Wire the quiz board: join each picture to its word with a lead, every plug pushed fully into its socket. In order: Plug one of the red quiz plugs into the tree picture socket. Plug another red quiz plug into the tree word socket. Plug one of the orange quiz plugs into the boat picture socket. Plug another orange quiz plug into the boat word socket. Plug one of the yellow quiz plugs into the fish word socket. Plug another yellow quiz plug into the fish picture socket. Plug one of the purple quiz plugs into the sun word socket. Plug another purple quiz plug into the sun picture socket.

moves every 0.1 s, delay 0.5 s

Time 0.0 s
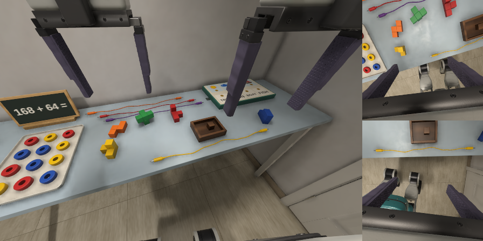C544 R538540302500600500599500513128e605489272 L461541319500600500599500513128e407488269

hold
R500498500 L500498500
R500494500e500494500 L500494500e500494500
R500488500e500487500 L500487500e500486500
R500482500e500481500 L500482500e500481500
R500477500e500479500 L500477500e500479500
R500474500e499478500 L500474500e501478500
R500476500e499478500 L500476500e501479500
R500479500e500479500 L500479500e500479500
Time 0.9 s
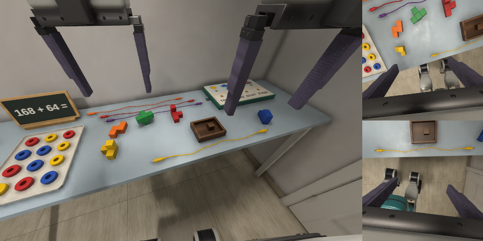C544 R538540302500600500599500513128e605490272 L461541319500600500599500513128e407489269

R500480500e500479500 L500480500e500479500
R500480500e500480500 L500480500e500479500
R500480500e500480500 L500480500e500480500
R500480500e500480500 L500480500e500480500
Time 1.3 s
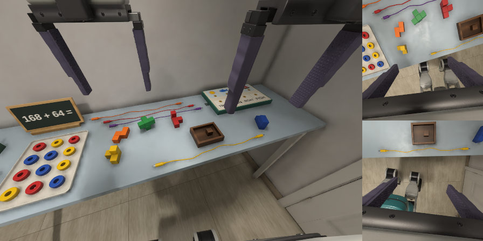C544 R538538302500600500599500513128e605490272 L461540320500600500599500513128e407489269

R500480500e500480500 L500481500e500480500
R500480500e500480500 L500480500e500480500
R500480500e500480500 L500480500e500480500
R500481500e500480500 L500481500e500480500
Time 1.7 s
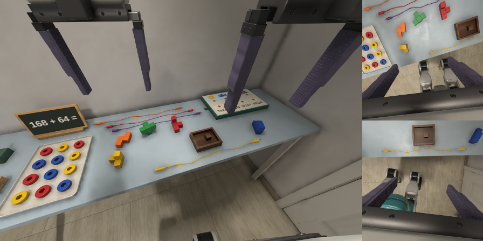C544 R538538302500600500599500513128e605490272 L461540319500600500599500513128e408488269

R500481500e500480500 L500481500e500480500
R500482500e501481500 L500482500e499481500
R500486500e502482500 L500485500e498482501
R500492500e502488500 L500492500e498487501
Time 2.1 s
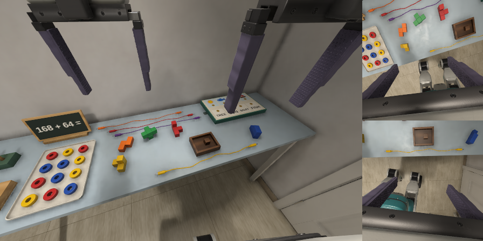C544 R538538302500600500599500513128e605490272 L461540319500600500599500513128e408488269

hold
L500500500
hold
hold
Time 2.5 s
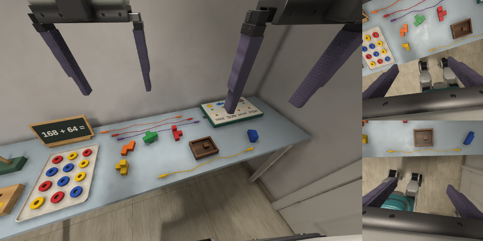C544 R538539302500600500599500513128e605490272 L461540319500600500599500513128e407488269

L500499500
hold
L502500500500500499500
L507501500500499496500
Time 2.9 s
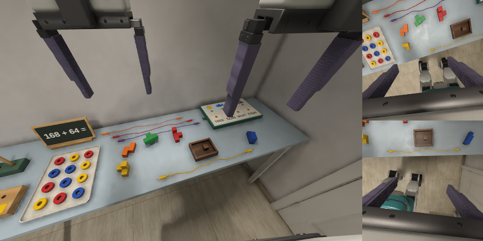C544 R538540302500600500599500513128e605489272 L461542319500600500599500513128e407488269

L512503499499498493500e498501500
L517503498498496491500e498501499
L523502499498495488500e497502499
L529502499498494485500e495503499
L533500498497492482500e493503499
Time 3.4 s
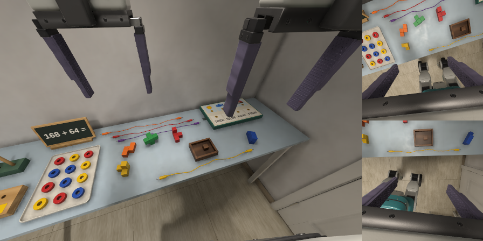C544 R538540302500600500599500513128e605489272 L462542319501600500599499513128e407488269

L536496499495490480500e492504499
L539491501494488477500e491505499
L541486502493485475500e490506499
L541481505491483474500e490506498
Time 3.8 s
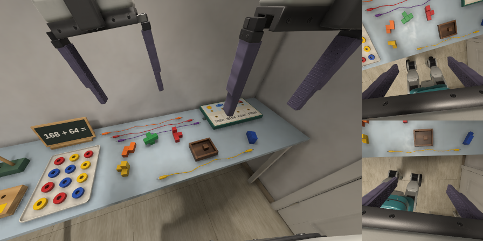C544 R538540302500600500599500513128e605489272 L471543319517598498597483520128e406488269

L539475509488481472500e490506498
L537470513485478471500e489507498
L532468517483476470500e489508499
L527470519479475471500e489509499
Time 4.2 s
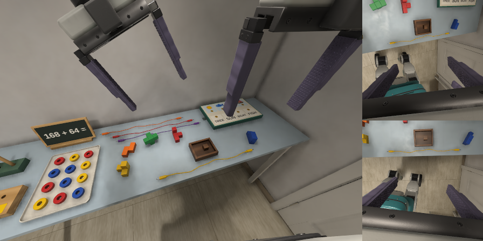C544 R538540302500600500599500513128e605489272 L487540319548588496582457538128e403490269

L522474521475474472500e490510501
L517481522471474473500e491510501
L510491523467473474500e492511502
L503504526464472476500e493511502
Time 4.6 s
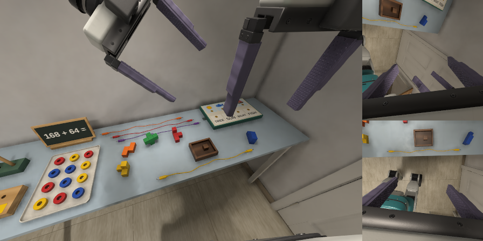C544 R538540302500600500599500513128e605489272 L504529323580560502542441568128e399493268

L493515529462471479500
L480526533461469482500
L466535537461466483500
L449541541461462484500e488511497
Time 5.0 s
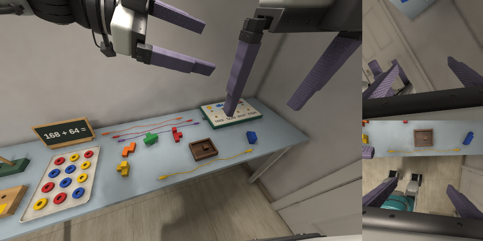C544 R538540302500600500599500513128e605489272 L513519333594527521488469594128e395496268

L432546541462459485500e486511494
L419551535463457486500e485509491
L412553524464457486500e486507489
L412555508465458487500e486507488
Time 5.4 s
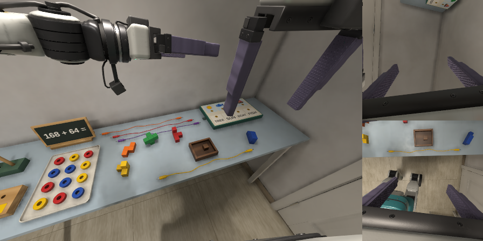C544 R538540302500600500599500513128e605489272 L508527346584520550446534577128e392500269

L417556491466460489500e487508489
L425555476467462491500
L435549466469465492500
L445543459471468492500
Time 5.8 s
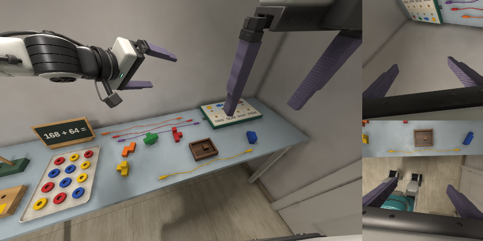C544 R538540302500600500599500513128e605489272 L477549362549542576433574502128e386506266

L453536456473470493500
L460528456476472493500
L468521458478475494500
L474516462481479495500
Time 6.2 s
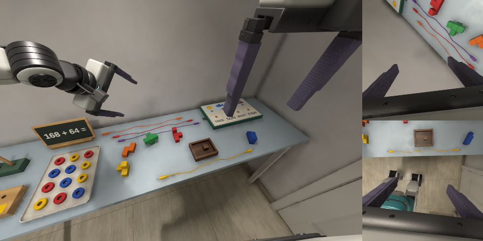C544 R538540302500600500599500513128e605489272 L442574356516575564467565432128e379510261

L480512468484482496500
L485508474488486497500
L490505481491490497500
L494502488494494498500
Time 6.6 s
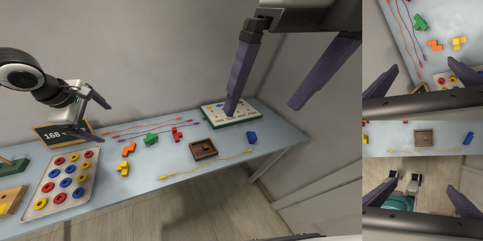C544 R538540302500600500599500513128e605489272 L422589336504594534510534407128e374513255

L498501494497497500500
hold
hold
hold
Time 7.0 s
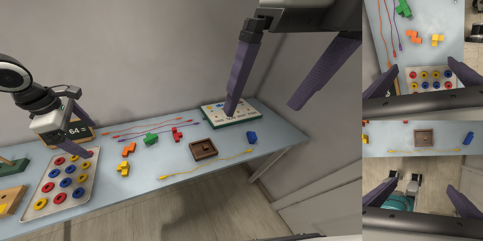C544 R538540302500600500599500513128e605489272 L414593323504599514535512407128e371516251

hold
R498501499499500501500
R494503498498501503500
R489505498497502505500
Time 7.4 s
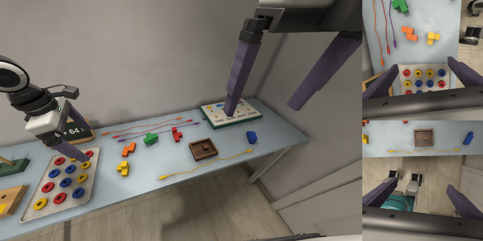C544 R538540302500600500599500513128e605489272 L413594320504599510540507409128e371517251

R485507496496503507500e501503502
R480509495494504509500e501503502
R476509494492505511500e501505504
R471509494491507513500e502507506
R468508493490508515500e503508507
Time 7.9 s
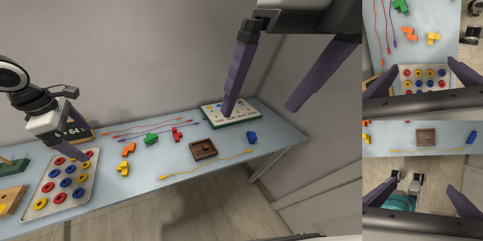C544 R536541301497600498599503512128e605490273 L413594320504599510540507408128e371517251

R465505493488510516500e504509507
R462503495486513517500e503510507
R460500498484515518500e504511507
R459497501483517519500e505512508
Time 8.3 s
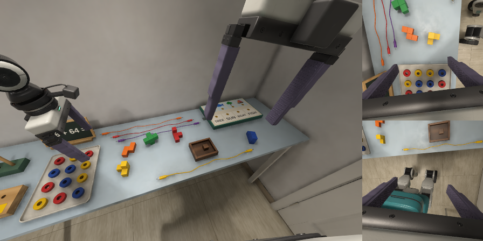C544 R527545299482598489598518504128e606491274 L413594320504599510539508408128e371517251

R459494506481520519500e505513508
R461492513479523519500e505515508
R464492522477526519500e506516507
R469493531476529518500e506516507
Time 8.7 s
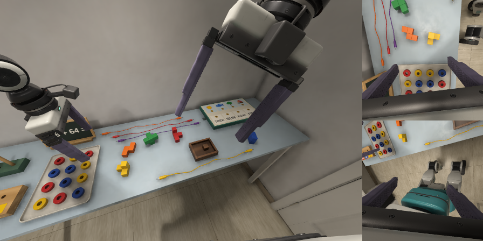C544 R510547296456587476589540481128e607494278 L413594320504599510539507408128e371517251

R475496540475532516500e505517507
R483503550473534514500e506518506
R493512557471536512500e506518506
R504523562470537510500e507518505
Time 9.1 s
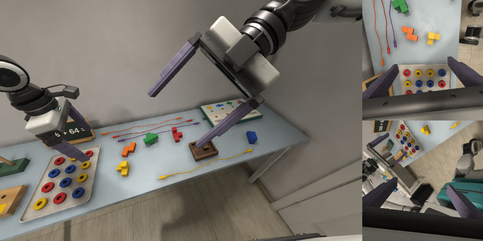C544 R493544301426561473563551442128e608500281 L413594320504599510539508408128e371517251

R516536564470539508500e506518504
R524544561468541506500
R523537552465540507500
R514520540464536510500
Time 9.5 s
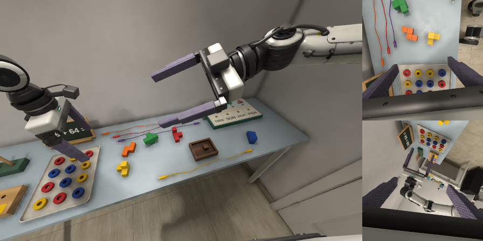C544 R483544320406535496514528405128e610507285 L413594320504599510539508408128e371517251

R504508527464532512500e488499511 L499500500
R501508517464530512500e489500511
R503515508464528510500e487500511
R507522502465529508500e487499510
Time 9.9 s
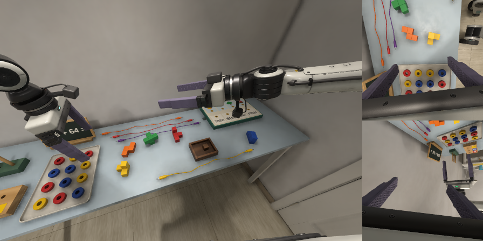C544 R490560346413532536456480412128e612514287 L413593320504599510539508408128e371517251

R515529501467531504500e485499511
R527533505471532498500e487500510
R537533508476532494500e487501510
R541530504480530492500e489501508
